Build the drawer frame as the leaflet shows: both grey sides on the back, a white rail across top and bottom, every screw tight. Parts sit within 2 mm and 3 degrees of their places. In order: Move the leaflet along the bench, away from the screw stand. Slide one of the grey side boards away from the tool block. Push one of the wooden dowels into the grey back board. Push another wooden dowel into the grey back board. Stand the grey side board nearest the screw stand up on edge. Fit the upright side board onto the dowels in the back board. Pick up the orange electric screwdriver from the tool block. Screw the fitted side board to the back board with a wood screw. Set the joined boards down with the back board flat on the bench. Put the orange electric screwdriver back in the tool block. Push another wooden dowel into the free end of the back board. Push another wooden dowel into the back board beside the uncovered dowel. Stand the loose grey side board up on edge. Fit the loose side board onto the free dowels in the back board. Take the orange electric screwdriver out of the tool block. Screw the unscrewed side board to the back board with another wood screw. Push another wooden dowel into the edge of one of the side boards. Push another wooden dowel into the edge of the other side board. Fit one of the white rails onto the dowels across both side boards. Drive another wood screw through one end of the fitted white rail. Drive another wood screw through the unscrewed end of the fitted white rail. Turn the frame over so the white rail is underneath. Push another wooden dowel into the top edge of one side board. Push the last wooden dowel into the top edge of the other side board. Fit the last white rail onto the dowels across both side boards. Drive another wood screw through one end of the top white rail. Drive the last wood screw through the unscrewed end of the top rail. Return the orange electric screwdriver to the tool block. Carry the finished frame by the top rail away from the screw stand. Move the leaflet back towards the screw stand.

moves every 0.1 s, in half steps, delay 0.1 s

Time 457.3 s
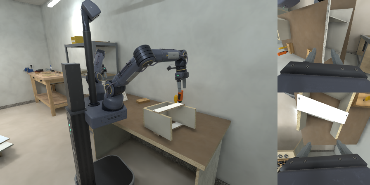C516 R577565484514599501556492582088e509506433 L399579676535586463441551563050e401505627

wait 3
L504518495502498501486
L510538493502496501500
L515548487
L517548482
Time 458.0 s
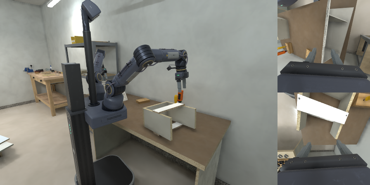C516 R577565484514599501556492582088e509506433 L400583676535587464440550562049e402505627

L517542482
L514534484
L507518490
hold
